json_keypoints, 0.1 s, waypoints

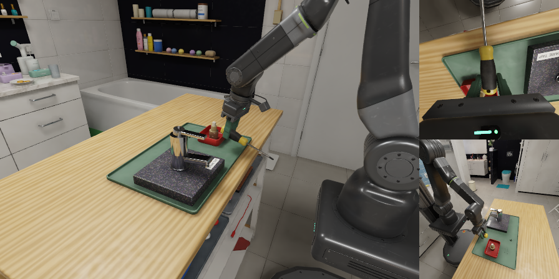R 490 -104 71, 21 -3 -98, 13 99 0, 33. Base. Camera 240 570 419, 38 -80 -47, -89 -45 3
{"arm": {"points": [464.4, -100.2, 188.2, 486.5, -130.0, 71.0, 493.4, -77.5, 71.0]}, "base": [0.0, 0.0, 0.000]}

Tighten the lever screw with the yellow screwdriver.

{"arm": {"points": [466.6, -105.6, 196.6, 470.2, -150.4, 82.5, 509.0, -118.4, 82.3]}}
